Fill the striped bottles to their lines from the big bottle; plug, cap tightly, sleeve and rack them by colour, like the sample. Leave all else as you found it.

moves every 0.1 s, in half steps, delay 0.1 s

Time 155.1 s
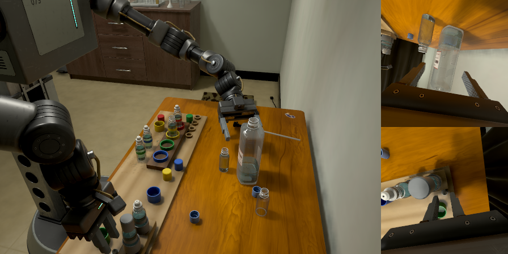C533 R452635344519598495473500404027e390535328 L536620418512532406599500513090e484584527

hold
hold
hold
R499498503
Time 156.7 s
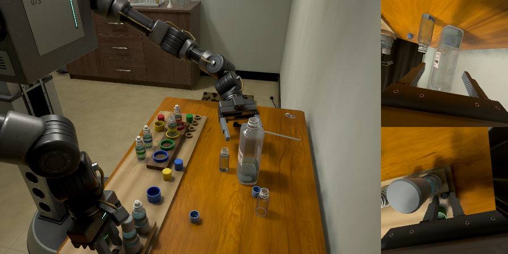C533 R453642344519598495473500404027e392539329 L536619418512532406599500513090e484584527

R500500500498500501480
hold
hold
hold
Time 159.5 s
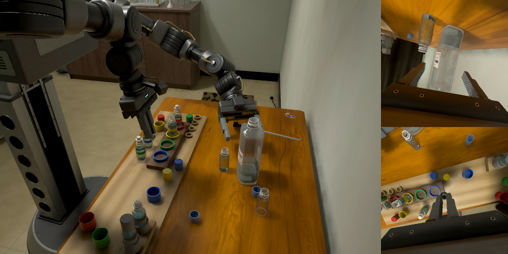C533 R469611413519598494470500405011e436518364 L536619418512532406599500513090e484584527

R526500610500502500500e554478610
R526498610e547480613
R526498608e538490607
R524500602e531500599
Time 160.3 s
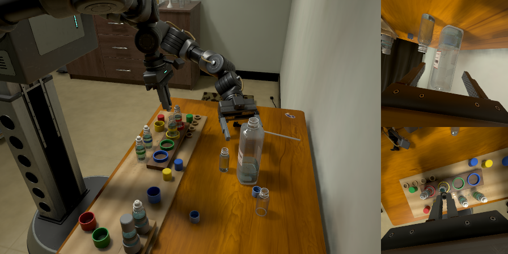C533 R478611451519598493469500405011e452516402 L536619418512532406599500513090e484584527

hold
hold
R499500498500502500500
hold
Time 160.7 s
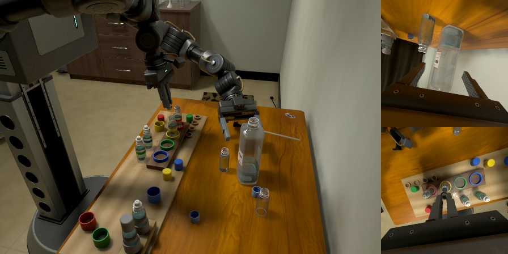C533 R479611452519598494469500405011e453516404 L536619418512532406599500513090e484584527

hold
R500500500
hold
hold
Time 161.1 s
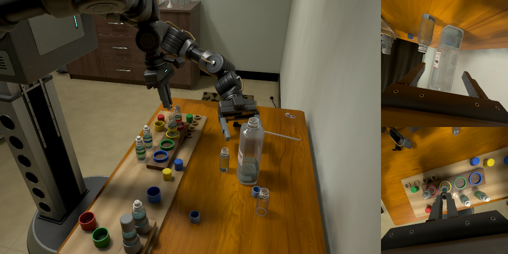C533 R479611452519598494468500405011e453516404 L536619418512532406599500513090e484584527

R499500498
hold
hold
R500500500
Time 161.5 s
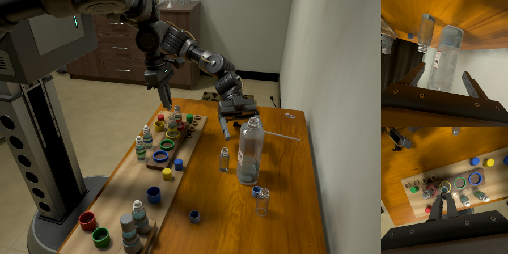C533 R479611452519598494468500405011e453516404 L536619418512532406599500513090e484584527

hold
R500502500
R504506499
R506514498
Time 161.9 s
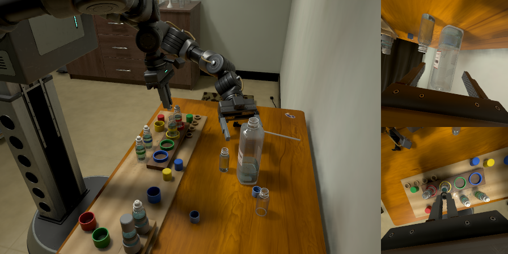C533 R479611452519598494468500405011e453516404 L536619418512532406599500513090e484584527

R507524497
R507532497
R506532498
R502528499
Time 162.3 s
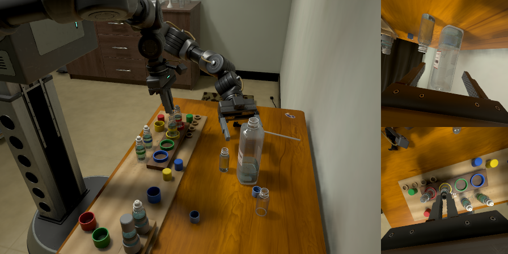C533 R480616451519598493468500405011e454519404 L536619418512532406599500513090e484584527

R498520501
R498512501
R500506500
hold
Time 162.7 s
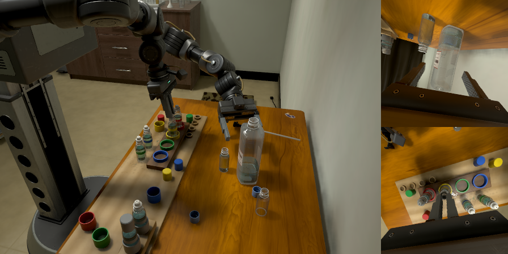C533 R480620451519598493468500405011e454523404 L536619418512532406599500513090e484584527

hold
hold
hold
hold
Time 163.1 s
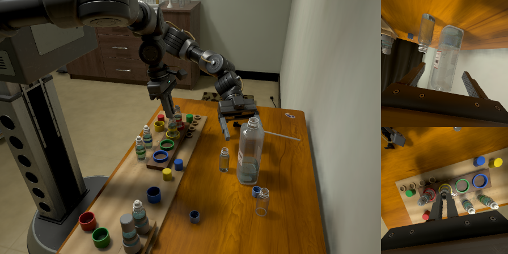C533 R480620451519598493468500405011e454523404 L536619418512532406599500513090e484584527

hold
hold
hold
R500504500501500502516 L496496508499506492500
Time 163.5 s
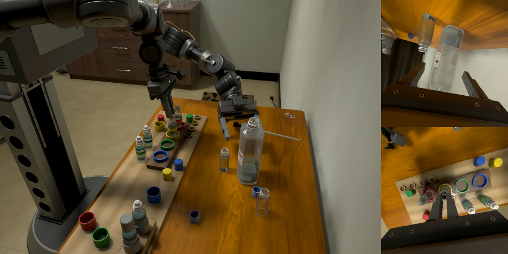C533 R480620451519598493468500405011e454523404 L536619418512532406599500513090e484584527

L490492519501512480462
L482484537503522463500
L474478550501530446500
L468470563499536434500
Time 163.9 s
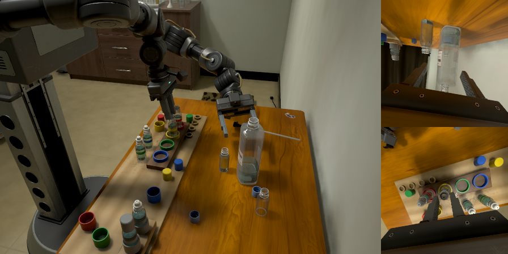C533 R480620451518598494468500405027e454523404 L533617422508531405598482502074e485583532

R498496501 L465468567499536428500
R500484500 L465470567496536427500
R501470504500502500500 L463474565493536426500
R506456517504514505500 L463480567492536426500
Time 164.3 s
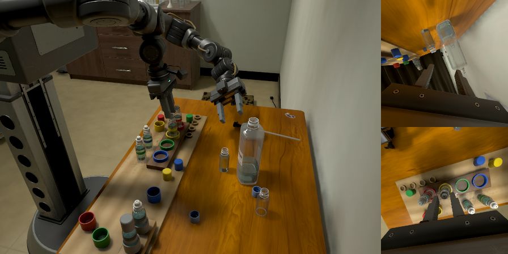C533 R480618451518598494468500405027e454522404 L526611436499528404575437481052e487579549

R509454535509528512519 L464486569490536427500
R516468554513546518500 L463492572485534427500e497474567
R520490565513556523500 L463498572483534425500
R517506556510548520500 L463500572481532426500
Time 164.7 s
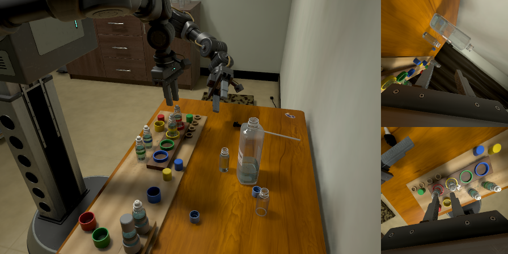C533 R483611459508600497447502415034e454519408 L519609450489523403528407475052e487575564

R511510536507532512500e504510539 L465498571481530426500
R504508516502516506500e500498523 L460496570478528425500
L460496569474528426500
L460498570473526427500
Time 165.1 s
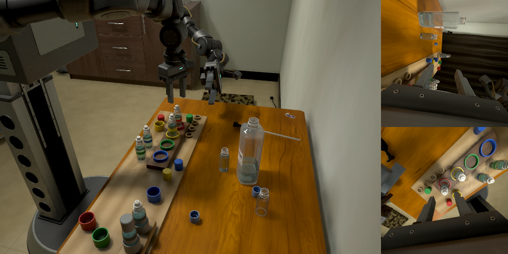C533 R485612465500600500431500428046e455522416 L513609462481519404480403485052e484570577

L465498571471524428500
L465498571470522426500
L463498572467522425500
L463496572464520426500
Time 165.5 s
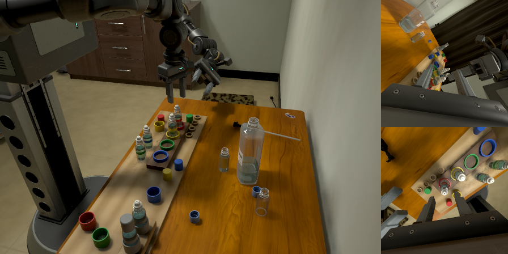C533 R485613465500600500431500428046e455522417 L504608478471511405430430513052e481568587

L463496572462518427500
L464498569463514431500
L466498564465512436500
L474498550474510452500
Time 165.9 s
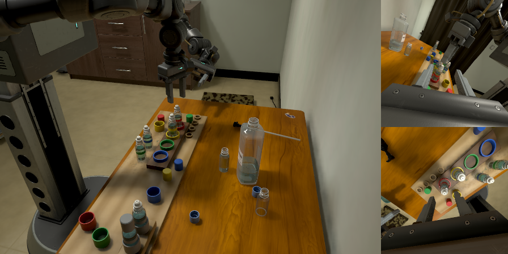C533 R485612465500600500431500428046e455522417 L497608493464503407409477534052e476565595

L484498532482506468500
L492498514490502485500
L497500503
hold
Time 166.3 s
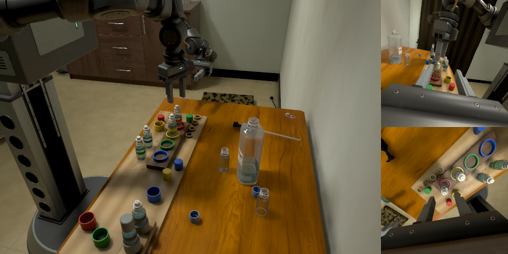C533 R485612465500600500431500428046e455522417 L494607499462500408408500538052e474564599

hold
hold
R498510501
R498522501
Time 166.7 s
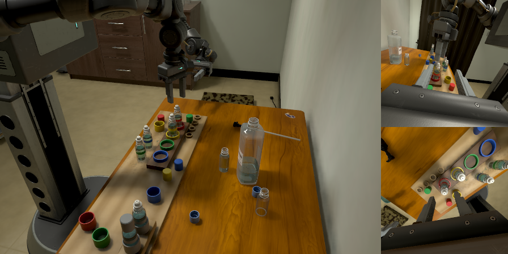C533 R485613465500600500431500428046e455522417 L494607499462500408408500538052e474564599

R498544501 L500500500500502500500
R500560500502500499500
R500566500
R500560500
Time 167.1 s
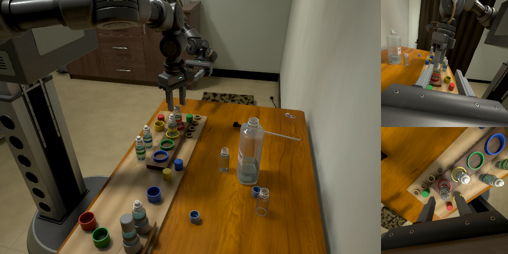C533 R484622466500600500431500428046e456527417 L494607499461500408408500539052e474564598

R498544501
R500528500
hold
hold
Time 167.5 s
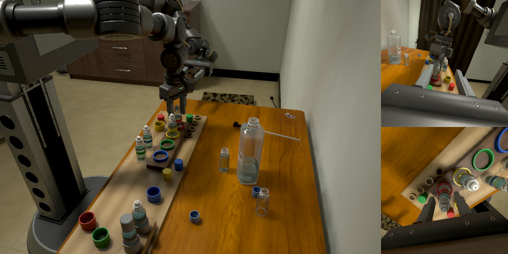C533 R485630466500600500431500428046e456534418 L494607499461500408408500539052e474564598

hold
R499500498500500500478
hold
hold
